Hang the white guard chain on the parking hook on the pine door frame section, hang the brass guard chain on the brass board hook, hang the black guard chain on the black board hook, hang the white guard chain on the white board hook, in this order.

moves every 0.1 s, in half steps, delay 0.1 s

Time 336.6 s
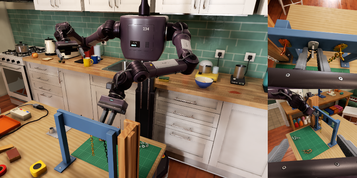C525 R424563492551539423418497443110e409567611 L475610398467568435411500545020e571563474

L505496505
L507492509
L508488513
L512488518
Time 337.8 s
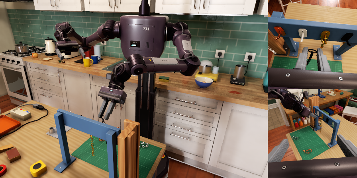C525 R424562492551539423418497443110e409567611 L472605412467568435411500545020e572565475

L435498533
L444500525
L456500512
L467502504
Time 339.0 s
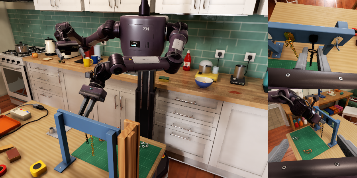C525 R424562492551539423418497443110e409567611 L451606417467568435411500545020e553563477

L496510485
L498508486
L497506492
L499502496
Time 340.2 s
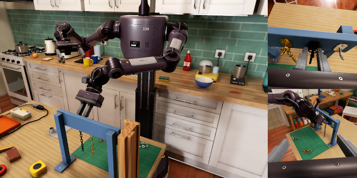C525 R424563492551539423418497443110e409567611 L449609412467568435411500545020e550561477

hold
hold
hold
hold
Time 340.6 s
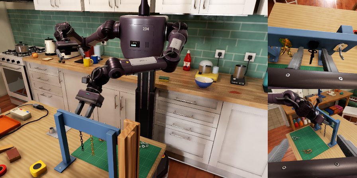C525 R424563492551539423418497443110e409567611 L449609412467568435411500545040e550561477

hold
hold
L507496509
L512492518
L516488527e516514500
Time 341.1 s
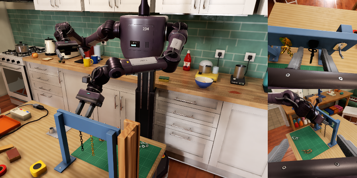C525 R424563492551539423418497443110e409567611 L449609413467568435411500545040e550562477

L522484531
L532486529
L544486520
L556492506
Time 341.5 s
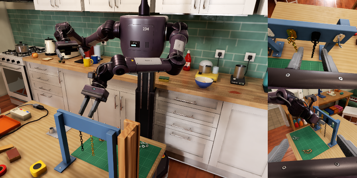C525 R424563492552539423418497443110e409567611 L453606419467568435411500545040e556565477

L564494487
L577496472
L588498466
L590498462
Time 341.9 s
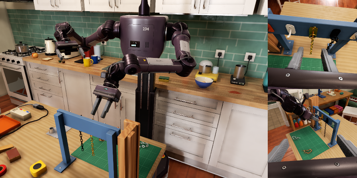C525 R424563492551539423418497443110e409567611 L469605415467568435411500545040e569566475

L590496460
L588496460
L587498458
L585500453
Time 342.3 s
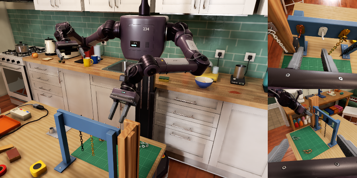C525 R424563492551539423418497443110e409567611 L489605406467568435411500545040e585565475

L583500453e547496511
L573500458
L560502462
L541502465
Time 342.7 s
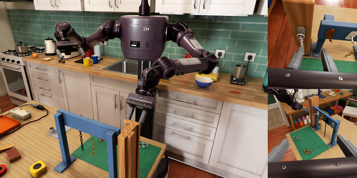C525 R424563492551539423418497443110e409567611 L505605396467568435411499545040e596563478

L526502471
L514500486
L506498497500500498500
L502498502
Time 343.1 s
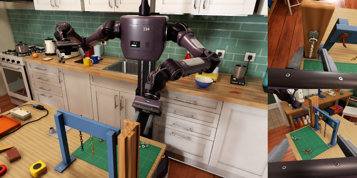C525 R424563492551539423418497443110e409567611 L510606391467568435411500545040e599562478

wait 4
L502498502
hold
L502498502
hold
hold
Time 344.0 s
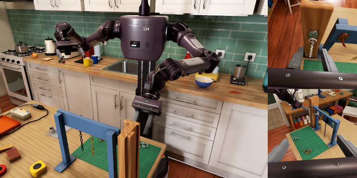C525 R424563492551539423418497443110e409567611 L510606391467568435411500545040e598562478

L496506487
L488512472
L484514468
L488512472500500502475
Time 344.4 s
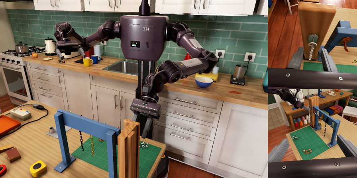C525 R424563492551539423418497443110e409567611 L508608387467569435411500545040e595562477

L494508483
L501502496
hold
L504498503
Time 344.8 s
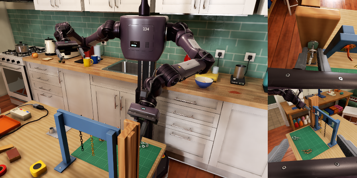C525 R424563492551539423418497443110e409567611 L506610383467568435411499545020e591562475

hold
hold
hold
hold
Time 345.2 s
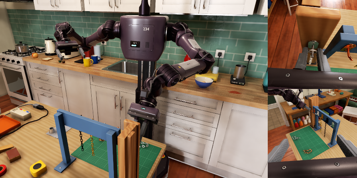C525 R424563492551539423418497443110e409567611 L506610383467568435411499545020e591562475

hold
hold
L503496505
L505492507
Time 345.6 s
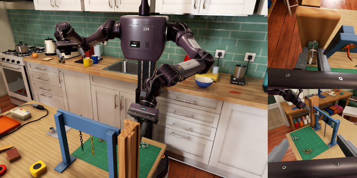C525 R424563492551539423418497443110e409567611 L506610383467568435411499545020e591562475

L509490511
L512488516
L515486522
L512484528
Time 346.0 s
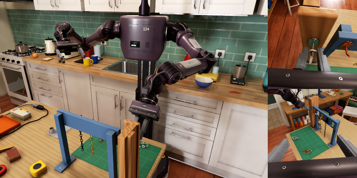C525 R424563492551539423418497443110e409567611 L507608386467568435411500545020e593562476

L503486537
L490490543
L470494544
L448496541
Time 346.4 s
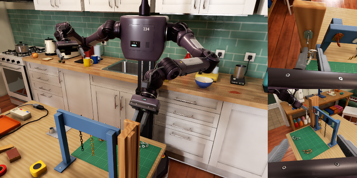C525 R424562492551539423418497443110e409567611 L506605394467568435411499545020e597562477

L427498544
L417498545
L422498540
L433500529
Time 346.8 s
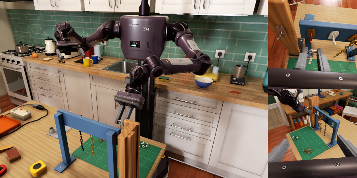C525 R424563492551539423418497443110e409567611 L490605403467568435411499545020e588564476

L449502515
L465502503
L482500499
L496500501
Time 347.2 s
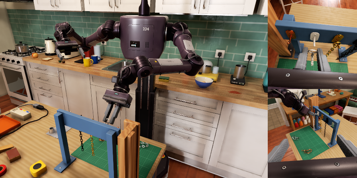C525 R424563492551539423418497443110e409567611 L479606405467568435411500545020e578565475

hold
hold
L499498496
L494500487
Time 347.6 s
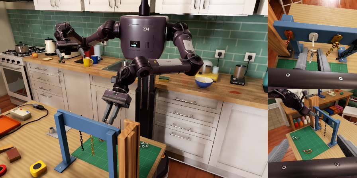C525 R424562492551539423418497443110e409567611 L478606405467568435411499545020e577565475

L492506483
L494510483
L496510485
L496508487
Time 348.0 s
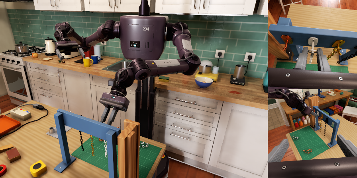C525 R424563492551539423418497443110e409567611 L476608401467568435411500545020e574564474

L497506492
L499504496
hold
hold
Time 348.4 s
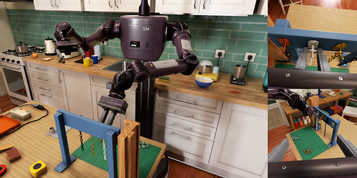C525 R424563492551539423418497443110e409567611 L475610399467568435411500545020e572563474

L504498503
hold
L504498501500500500520
hold
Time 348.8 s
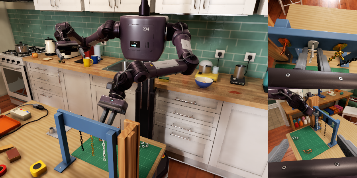C525 R424563492551539423418497443110e409567611 L475610399467568435411500545020e572564474

hold
hold
hold
hold
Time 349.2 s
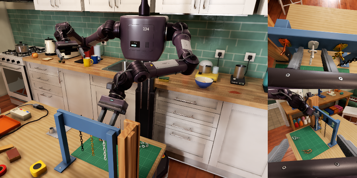C525 R424563492551539423418497443110e409567611 L475610399467568435411500545040e572563474

L503498505
L509494511
L513488522
L521480535
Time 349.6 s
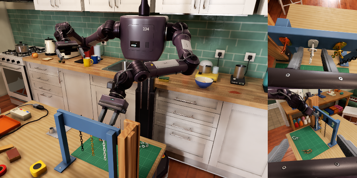C525 R424563492551539423418497443110e409567611 L476609400467568435411500545040e572564474

L528474546500500500540
L531464555500500500540
L532456561500500500540
L532456559500500500540
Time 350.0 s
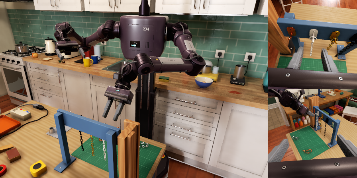C525 R424563492552539424418497443110e409567611 L481602411466568435411500546040e580565475

L527458550500500498540
L521468537500500498540
L513478524500500500540e497510504
L509490511500498500530e495508503
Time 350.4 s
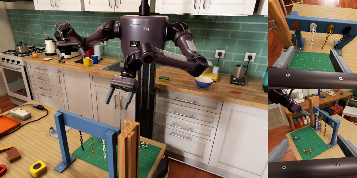C525 R424563492551539423418497443110e409567611 L486595420467568435411500546080e584566476

hold
hold
L504498503
hold
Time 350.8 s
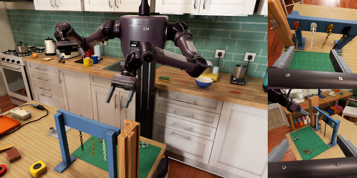C525 R424563492551539423418497443110e409567611 L487594421467568434411500545080e584568477

hold
hold
hold
hold
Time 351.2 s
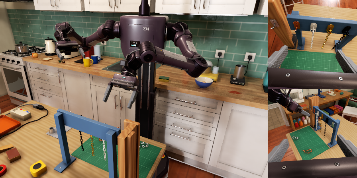C525 R424563492551539423418497443110e409567611 L487594421467568434411500545110e584568477

hold
hold
hold
hold
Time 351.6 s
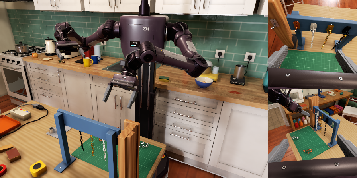C525 R424563492551539423418497443110e409567611 L487594421467568434411500545110e584567477

hold
hold
hold
hold
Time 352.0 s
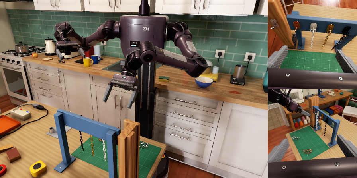C525 R424563492551539423418497443110e409567611 L487594421467568434411500545110e584567477

done
